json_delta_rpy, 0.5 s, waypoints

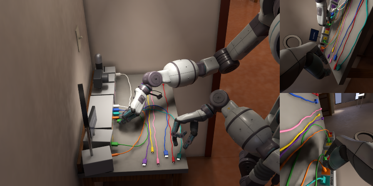R 713 60 49, 72 22 -66, -17 98 13, 3, tips 20 42 153, 24 75 155, 9 56 79. L 406 213 77, 16 62 -77, -99 8 -14, 9, tips 21 -37 153, 23 -79 155, 9 -55 93. Base. Camera 327 1274 1084, 19 -80 -57, -98 -21 -4

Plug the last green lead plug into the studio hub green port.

{"right": {"position": {"x": 9.0, "y": 2.1, "z": -1.0}, "grip": 0.00, "thumb": {"thumb_x": 2.9, "thumb_y": 11.3, "thumb_z": -3.0}, "index": {"index_x": 1.1, "index_y": -9.4, "index_z": -2.8}, "middle": {"middle_x": 0.0, "middle_y": 0.0, "middle_z": -0.6}}, "left": {"position": {"x": -0.1, "y": -0.1, "z": 0.0}, "thumb": {"thumb_x": 0.2, "thumb_y": -0.8, "thumb_z": 0.0}, "index": {"index_x": 0.0, "index_y": -0.2, "index_z": 0.0}, "middle": {"middle_x": 0.0, "middle_y": 0.0, "middle_z": 0.1}}}
